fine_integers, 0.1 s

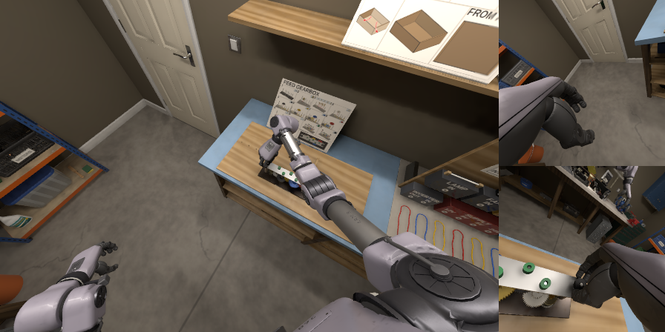R 530 -319 125, 0 0 -100, -20 98 0, 22, tips 15 29 125, 22 66 125, 5 65 126, -11 40 66, -27 38 59. L 440 389 206, 0 0 -100, -100 0 0, 44, tips 15 -18 124, 23 -76 126, 5 -76 125, -13 -76 122, -34 -77 109. Base. Head -29 62. Camera 216 -32 871, 41 -23 -88, -49 -87 0
53007,-31918,12541,-3111,31245,4,2154,1518,2872,12503,2214,6576,12531,500,6477,12573,-1131,4009,6584,-2711,3787,5895,44040,38933,20625,-22200,22205,36,4369,1477,-1754,12429,2314,-7643,12563,500,-7604,12515,-1339,-7622,12175,-3432,-7688,10948,0,0,0,-5117,10811

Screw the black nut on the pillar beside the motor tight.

53042,-31863,12556,-2998,31252,11,504,1510,3063,12440,2229,6233,12533,500,6138,12562,-1147,4021,6569,-2744,3791,5815,44060,38941,20641,-22198,22203,34,4394,1440,-1689,12414,2351,-7635,12566,500,-7599,12519,-1364,-7603,12172,-3469,-7664,10949,-1,1,0,-5104,10789
